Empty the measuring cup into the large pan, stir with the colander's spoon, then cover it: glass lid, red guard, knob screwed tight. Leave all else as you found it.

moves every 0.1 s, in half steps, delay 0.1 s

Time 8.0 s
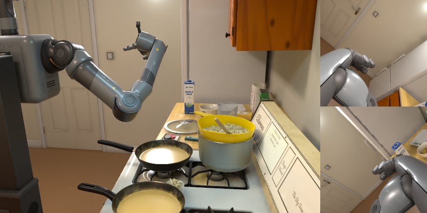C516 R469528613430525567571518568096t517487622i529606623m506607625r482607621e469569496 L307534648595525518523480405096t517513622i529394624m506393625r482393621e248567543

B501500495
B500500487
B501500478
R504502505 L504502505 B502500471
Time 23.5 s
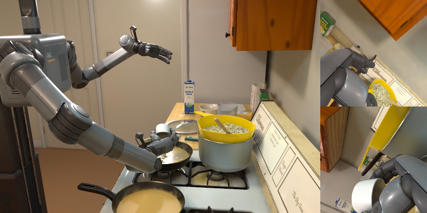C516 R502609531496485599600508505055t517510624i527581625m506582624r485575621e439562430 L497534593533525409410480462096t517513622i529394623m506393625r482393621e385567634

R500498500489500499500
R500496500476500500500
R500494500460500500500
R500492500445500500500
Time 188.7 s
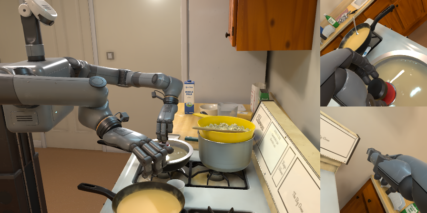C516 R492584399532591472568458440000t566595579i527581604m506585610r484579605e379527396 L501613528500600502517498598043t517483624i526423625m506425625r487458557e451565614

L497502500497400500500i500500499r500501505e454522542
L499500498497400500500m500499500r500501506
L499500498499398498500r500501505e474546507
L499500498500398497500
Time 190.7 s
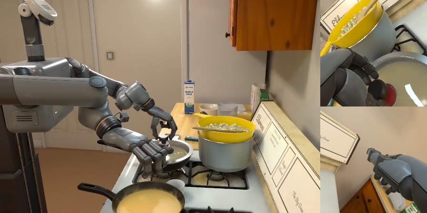C516 R492584399532591472568458440000t566595579i527581604m506585610r484579605e379527396 L500613528500600500400500498038t517481624i526425624m506427625r487460566e445581612

L501500502500530500500t500501500i500504500e493482525
L501500502501554502500i500504500
L501500502501578502500t500494499i500501500m500502499
L498502501498596501500t501487498i500503499m500504498r500500497
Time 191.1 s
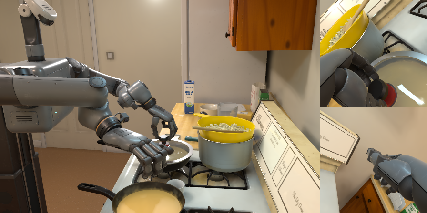C516 R492584399531591472568458440000t566595579i527581604m506585610r484579605e379527396 L500613527500600501404499528036t517482624i526428625m506430625r487460566e443578617

L498502501498602501500t501482497i500506499m500506498
L500500500500604500500t501485497r500500497
L502500499500602500500t500486497i499510498m500508498r500500497
L502500499498598501500r500500497
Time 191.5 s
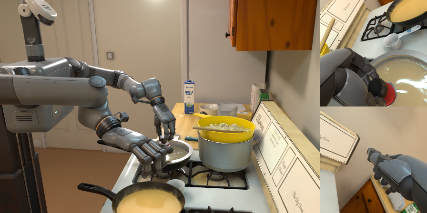C516 R492584399532591472568458440000t566595579i527581604m506585610r484579605e379527396 L500613528500600502451499587032t517477623i526427625m506430624r487460563e441568625

L502500499498600501500r500500497
L500500497498604501500r500500497
L499500498500604503500
L499500498501604502500r500499498
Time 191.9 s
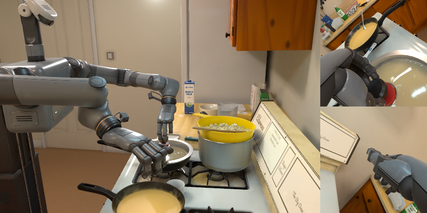C516 R492584399532591472568458440000t566595579i527581604m506585610r484579605e379527396 L500613527501600500525500597032t517478623i526428624m506431624r487460559e449564618

L499500498501606502500
L497500497501602502500
L499500498501588502500r500499499e534482420
L497500500501570502500
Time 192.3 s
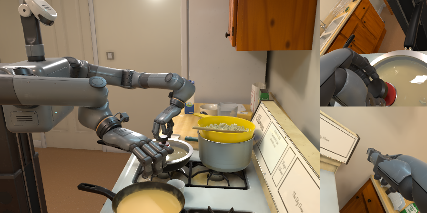C516 R492584399531591472568458440000t566595579i527581604m506585610r484579605e379527396 L500613527500600499585500552032t517478623i526428624m506431624r487459558e459564599

L497498500503540500500
L498498501503514500500t501486497i499507499m500506498r500499499
Lt501490498i500505499m500505498
hold
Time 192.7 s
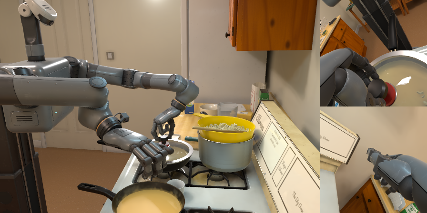C516 R492584399531591472568458440000t566595579i527581604m506585610r484579605e379527396 L500613527500600500596500529032t517478623i526428625m506431624r486458557e462561591

hold
Lm500505499
hold
hold
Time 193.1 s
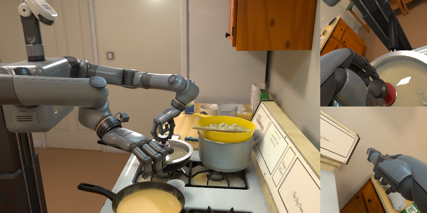C516 R492584399531591472568458440000t566595579i527581604m506585610r484579605e379527396 L500613527500600501596500529033t517479623i526428624m506431624r486457556e462561590

hold
Lt501489498i499506499m500506498
Lt501490498m500505498
hold
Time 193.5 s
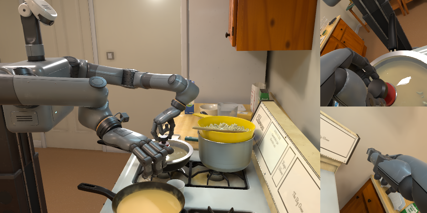C516 R492584399531591472568458440000t566595579i527581604m506585610r484579605e379527396 L500613527500600501596500529033t517479623i526428624m506431624r486457556e462561590

hold
hold
hold
hold
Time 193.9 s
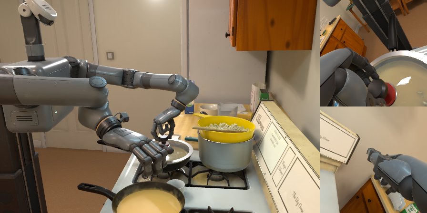C516 R492584399531591472568458440000t566595579i527581604m506585610r484579605e379527396 L500613527500600501596500529033t517479623i526428625m506431624r486457556e462561590

hold
hold
hold
hold
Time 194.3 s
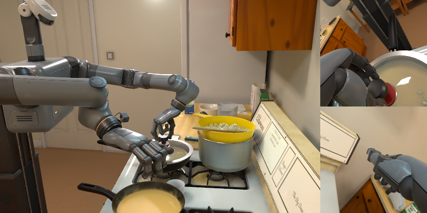C516 R492584399531591472568458440000t566595579i527581604m506585610r484579605e379527396 L500613527500600501596500529033t517479623i526428625m506431624r486457556e462561590

hold
hold
Lt501489498
hold
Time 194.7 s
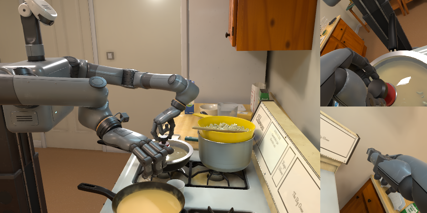C516 R492584399531591472568458440000t566595579i527581604m506585610r484579605e379527396 L500613527500600501596500529033t517479623i526428625m506431624r486457556e462561590

Lt500493499i500504499m500504499
Lt500498500i500501500m500501500
L500498503500492500500t500501500i500499500m500499500
L500498503499466498500t500501500i500499500
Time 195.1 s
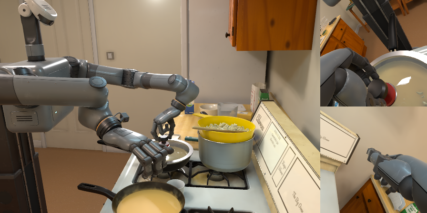C516 R492584399531591472568458440000t566595579i527581604m506585610r484579605e379527396 L500613527500600501595500530034t517480624i526428625m506430624r486457556e462561590

L501498504499440498500t500502500i500498500m500498500
L500498506500418500500t500502500i500498500m500498500e470506576
L500500506500402500500t500503500i500497500m500497500
L501500504498396501500m500497500
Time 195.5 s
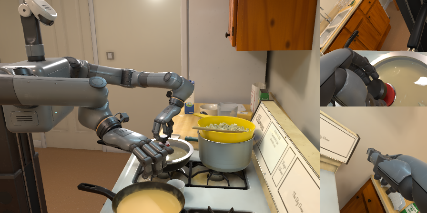C516 R492584399531591472568458440000t566595579i527581604m506585610r484579605e379527396 L500613528500600501569499573039t517482624i526425625m506427625r486457556e458563601

L500500503497396500500m500498499
L498500501499398498500
L498500501499402498500m500500499
L499500498499404498500m500501500e460506543
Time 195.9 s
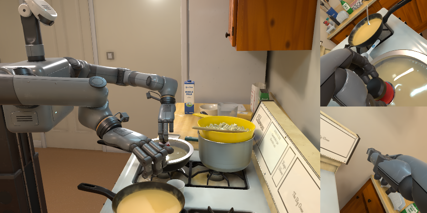C516 R492584399532591472568458440000t566595579i527581604m506585610r484579605e379527396 L500613528500600502497498600043t517483624i526423625m506424624r486457556e448563619

L499502498497406500500e464530526
L499500498497402500500
L500500500499398498500m500498501r500501504
L499500498500396497500r500502506
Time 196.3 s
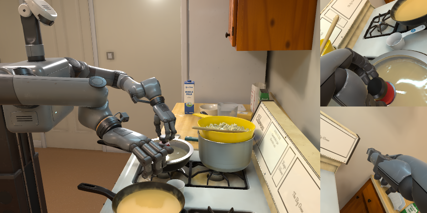C516 R492584399531591472568458440000t566595579i527581604m506585610r484579605e379527396 L500613528499600501431499572043t516484624i526423625m506425624r486457557e441568625

L499502498500398497500r500503507
L499500498502410499500r500501505
L499500498502428499500r500500504e526526448
L499500498502458499500
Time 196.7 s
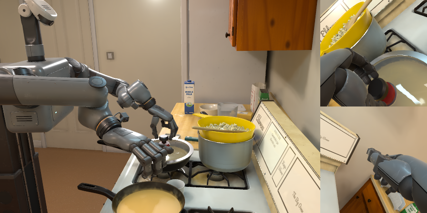C516 R492584399531591472568458440000t566595579i527581604m506585610r484579605e379527396 L500613528500600500400500509044t517484624i526423625m506423625r487460564e443578617

L500500500502484499500r500500502
hold
hold
hold
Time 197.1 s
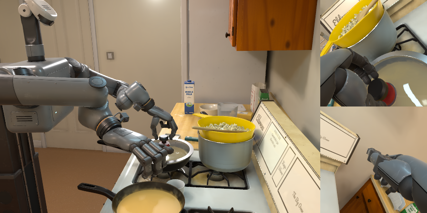C516 R492584399531591472568458440000t566595579i527581604m506585610r484579605e379527396 L500613528500600500400500496044t517484624i526423625m506423625r487460566e445580612

hold
hold
Lt500499500m500501500
L500500500498502501500t500495500i500505500m500505500
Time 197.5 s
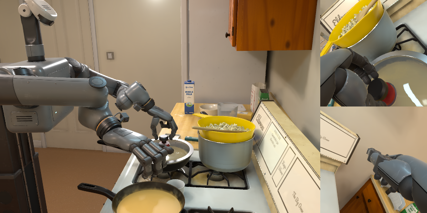C516 R492584399531591472568458440000t566595579i527581604m506585610r484579605e379527396 L500613528500600501400500496044t517484624i526423625m506423625r487460567e445580612

hold
L498500501500504500500t500495500i500505500m500505500
L500500500500510500500t500496500i500501500m500504500
L500500500500530500500t500496499i500503499m500502499e493480525
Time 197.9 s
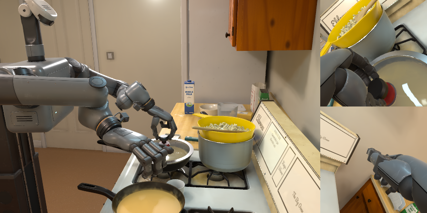C516 R492584399531591472568458440000t566595579i527581604m506585610r484579605e379527396 L500613528500600500400500499035t517480624i526427625m506429625r487460567e445580613

L500500500500554500500t501490498i500506499m500504498r500500497
L501502502500578500500t501485497i499508499m500506498
L500500500500596500500i499508499m500506498r500500497
L500500500500600500500t501485497i499509498m500507498r500500497
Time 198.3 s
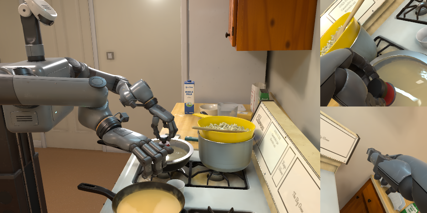C516 R492584399532591472568458440000t566595579i527581604m506585610r484579605e379527396 L500613528500600501411499545032t517478623i526427625m506430624r487460564e442575620

L502502499500600500500i499510498r500500497
L502500499500598500500r500500497
L500500500500594503500r500500497
L500500500500596503500
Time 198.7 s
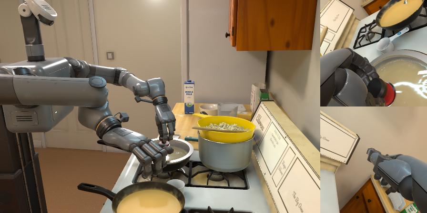C516 R492584399532591472568458440000t566595579i527581604m506585610r484579605e379527396 L500613528500600501465499594032t517477623i526428625m506430624r487460560e443564625

L499500498498602501500r500499497
L497500497498604501500
L497500497500604500500
L497500497500604500500r500499499
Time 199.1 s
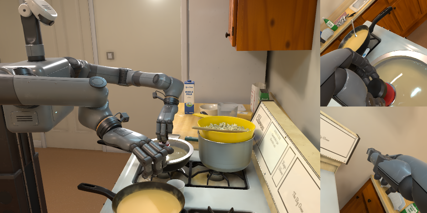C516 R492584399531591472568458440000t566595579i527581604m506585610r484579605e379527396 L501613527500600500540500592032t516477623i526428625m506430624r487459557e451563614

L497500497500602500500
L497500497500590500500
L497500497502574499500e526486432
L497500497502546499500
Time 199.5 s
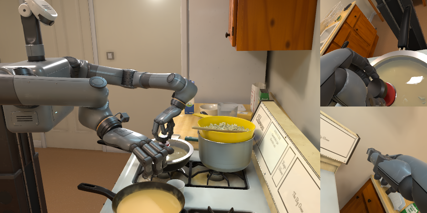C516 R492584399531591472568458440000t566595579i527581604m506585610r484579605e379527396 L500613527500600500591500543032t517478623i526428625m506431624r487458557e460562596

L497500500500518500500
hold
L499500498
L499500498502498499500
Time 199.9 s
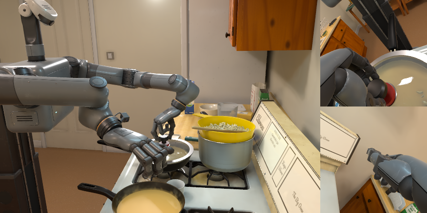C516 R492584399531591472568458440000t566595579i527581604m506585610r484579605e379527396 L500613527499600500596501529032t517478623i526429625m506431624r487458557e462561591

hold
hold
Lt501487498i500507499m500505499r500499500
L500498500500492500500t500494499i500503499m500502499
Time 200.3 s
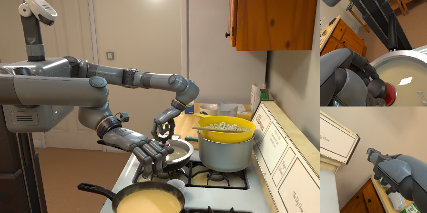C516 R492584399531591472568458440000t566595579i527581604m506585610r484579605e379527396 L500613527500600500596500529032t517478623i526429625m506431624r487458557e462561590

L501498502500468500500t500501500i500499500m500499500r500501500
L503498503499442498500i500499500r500501500
L501498504499418498500t500502500i500498500m500498500e473506576
L502500506500402500500t500502500i500498500m500498500
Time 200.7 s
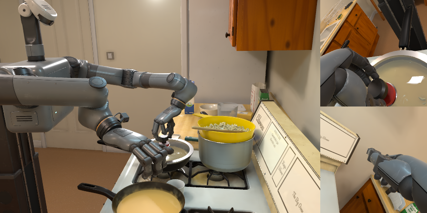C516 R492584399531591473568458440000t566595579i527581604m506585610r484579605e379527396 L501613527500600500582500557035t516480623i526427625m506429624r487458557e460562596

L501500504500396500500t500504500i500496500m500496500
L501500504499396498500m500497500
L500500503499398498500m500497500
L500500500499400498500t501500500m500497500r500501505e454482563
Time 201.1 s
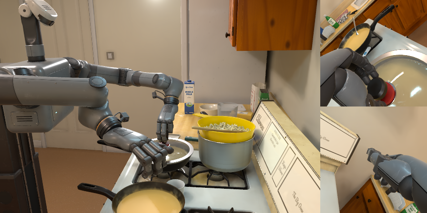C516 R492584399531591472568458440000t566595579i527581604m506585610r484579605e379527396 L501613528500600501518499598043t516484623i526423625m506425625r487458557e451563615

L499500498499402498500m500498500r500502506e460498545
L497500500499406498500r500502506e460542527
L497500500499404498500r500500505
L500500500499398498500r500500504e482558492
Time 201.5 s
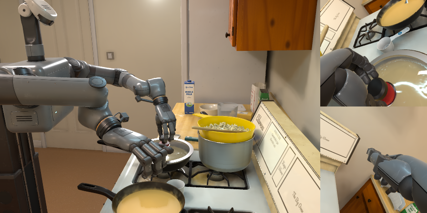C516 R492584399531591472568458440000t566595579i527581604m506585610r484579605e379527396 L500613528499600501448498585044t517483623i526423625m506423625r487460563e442565624

L499498498497396497500
L499498498500396497500
L500498497500408497500r500500501
L500500497500426497500
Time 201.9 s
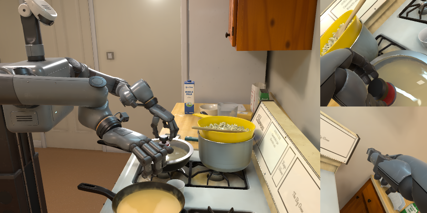C516 R492584399532591472568458440000t566595579i527581604m506585610r484579605e379527396 L500613528499600500403499525044t517483623i526423625m506423625r487460566e442577619

L500500500502454499500
L500500500502482499500
L498500501502496499500
hold
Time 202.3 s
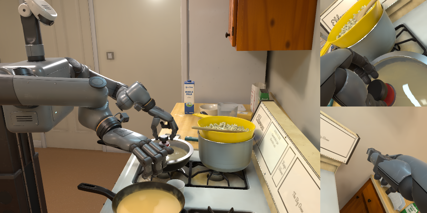C516 R492584399531591472568458440000t566595579i527581604m506585610r484579605e379527396 L500613528500600500400500497044t517483623i526423625m506423625r487460567e444582611

L500498500
hold
hold
hold
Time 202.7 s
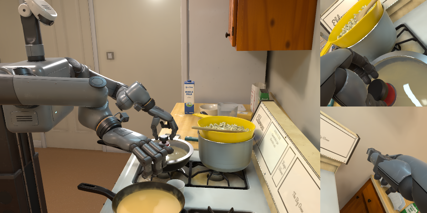C516 R492584399531591472568458440000t566595579i527581604m506585610r484579605e379527396 L500613528500600501400500496044t517483623i526423625m506423625r487460567e445582611

Lt500496500i500505500m500504500
L500500500500502500500t500495500m500505500
L500500500500504500500i500505500m500505500
L500500500500510500500t500501500i500502500m500502500e498490513
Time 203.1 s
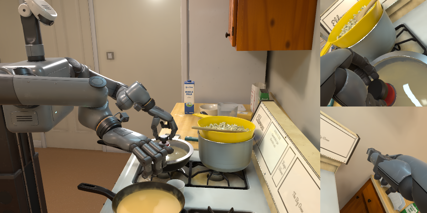C516 R492584399532591472568458440000t566595579i527581604m506585610r484579605e379527396 L500613528500600501400500498038t517481624i526427625m506427625r487460567e445582611

L501500502500530500500t500496500i500502500r500500499e492482528
L501500502500554500500t500490498i500504499m500503499r500500497
L501502502500578500500t501484497i500507498m500506498
L501502502500596500500r500500497
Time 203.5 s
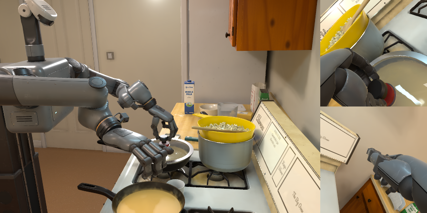C516 R492584399531591472568458440000t566595579i527581604m506585610r484579605e379527396 L500613527500600501404500528034t517480623i526429625m506430624r487460565e443579616

L501500502498602501500t501484497i499508499m500506499r500500497
L503500500498604501500i499509498r500500497
L503500500500602500500m500506498r500500497
L503500500500600500500r500500497
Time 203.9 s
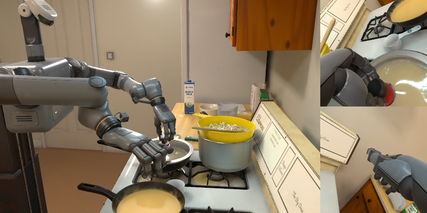C516 R492584399532591472568458440000t566595579i527581604m506585610r484579605e379527396 L500614528500600501451499587032t517478623i526428625m506430624r487460561e441569624

L502500499498600501500
L502500499498602501500r500499498
L500500497500604503500
L500500497501606502500
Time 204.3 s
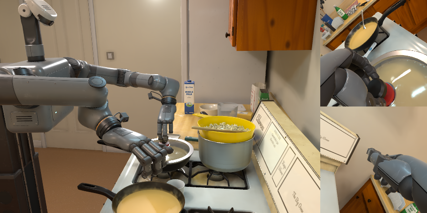C516 R492584399532591472568458440000t566595579i527581604m506585610r484579605e379527396 L500614527500600501524499597032t517478623i526428624m506430624r487459558e449565617

L497500497500606500500r500499499
L497500497500602500500
L497500497501588502500
L497500497501570502500r500499499e526482435
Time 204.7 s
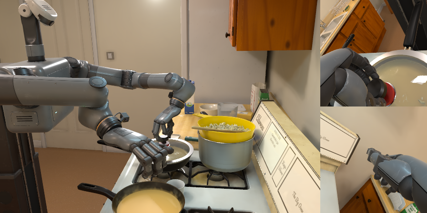C516 R492584399531591472568458440000t566595579i527581604m506585610r484579605e379527396 L500614527501600500585499553032t517478623i526428624m506430624r487458557e459564599

L497500497501542502500
hold
hold
hold
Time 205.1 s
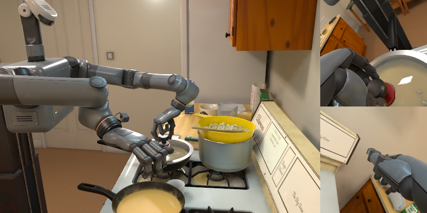C516 R492584399531591472568458440000t566595579i527581604m506585610r484579605e379527396 L500614527500600501595500530032t517478623i526428624m506430624r486457556e462562591

hold
hold
L499498498t500488498i499507499m500505499
L499498498498494501500t500495500i500503500m500502500
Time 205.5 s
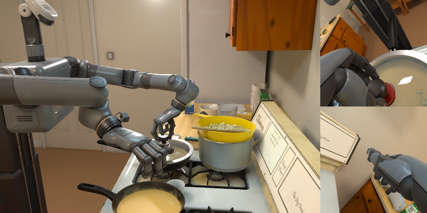C516 R492584399531591472568458440000t566595579i527581604m506585610r484579605e379527396 L500614527500600501595500530032t517478623i526428624m506430624r486457556e462562591

L500498500498470501500t500501500i500499500m500499500
L501498502500442500500t500501500
L500500503500420500500t500501500i500498500m500498500
L501500504500404500500t500502500i500498500m500497500e461508587
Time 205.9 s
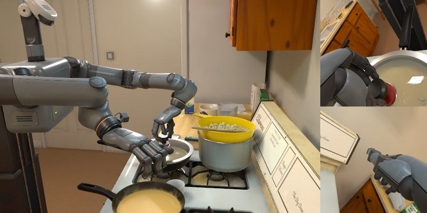C516 R492584399531591472568458440000t566595579i527581604m506585610r484579605e379527396 L501613527500600501582500558036t517480624i526427624m506429624r486457556e460563596

L501498504499398498500t501503500i500497500m500496500
L498498504499396498500
L500500503497398500500t500502500m500498500r500500501
L500502503499400498500m500498500r500501505
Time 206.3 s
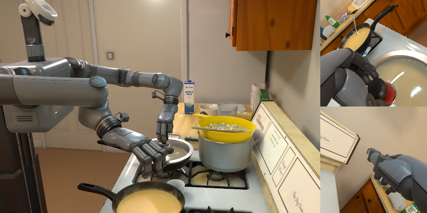C516 R492584399532591472568458440000t566595579i527581604m506585610r484579605e379527396 L501613528500600501518499598042t518483624i526424625m506425624r486457556e451564615

L498502501500402500500e456514544
L497500500499402498500r500501505e461536526
L499500498499400498500r500501505
L499502498499398498500
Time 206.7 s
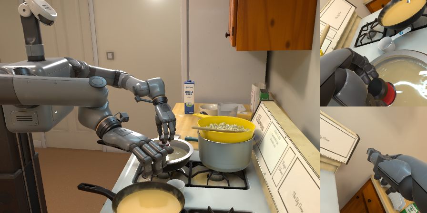C516 R492584399531591472568458440000t566595579i527581604m506585610r484579605e379527396 L500613528499600501446499584043t517484624i526424625m506424624r487459562e442567624

L500502500500396497500r500501503
L500500500500398497500i500499500
L499500498502410499500r500500501
L500502500502428499500r500500501e526522451
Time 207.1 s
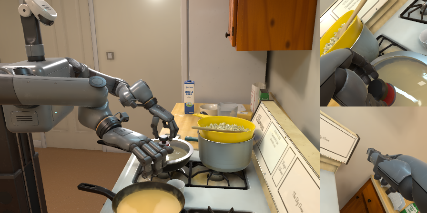C516 R492584399531591472568458440000t566595579i527581604m506585610r484579605e379527396 L500613528500600500403500523044t517484624i526423625m506424624r487460566e441578619

L500500500502456499500
hold
Lm500499500
hold
